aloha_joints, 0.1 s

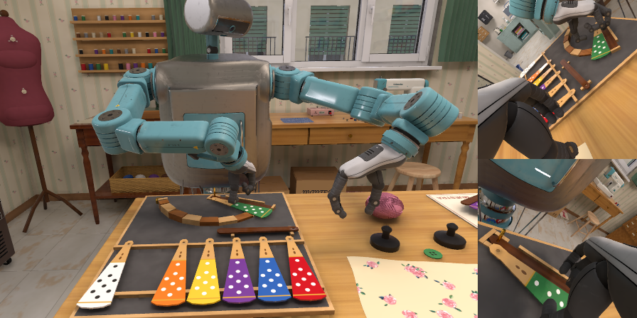R joints 83 3 -83 80 106 -80 -72, 384 79 38, 0 0 -100, -82 57 0, 27, tips 16 18 107, 16 77 109, 6 44 74. L joints 85 45 -63 61 109 -88 -76, 581 297 105, 1 0 -100, 0 100 0, 41, tips 15 -19 124, 21 -75 125, 4 -75 125. Torso joints 226. Base. Camera 1112 49 385, -95 3 -30, 3 100 -1
[1.489, 0.783, -1.101, 1.067, 1.895, -1.541, -1.322, 0.43, 0.015, -0.019, 0.124, 0.021, -0.075, 0.125, 0.004, -0.075, 0.125, 1.454, 0.060, -1.453, 1.395, 1.855, -1.397, -1.264, 0.28, 0.016, 0.018, 0.107, 0.016, 0.077, 0.109, 0.006, 0.044, 0.074, 0.226, 0.000, 0.000, 0.000]

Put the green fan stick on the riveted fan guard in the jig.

[1.489, 0.782, -1.101, 1.066, 1.895, -1.541, -1.322, 0.43, 0.015, -0.019, 0.124, 0.021, -0.075, 0.125, 0.004, -0.076, 0.125, 1.448, 0.059, -1.456, 1.390, 1.850, -1.395, -1.269, 0.29, 0.016, 0.017, 0.106, 0.016, 0.077, 0.107, 0.006, 0.044, 0.074, 0.226, 0.000, 0.000, 0.000]
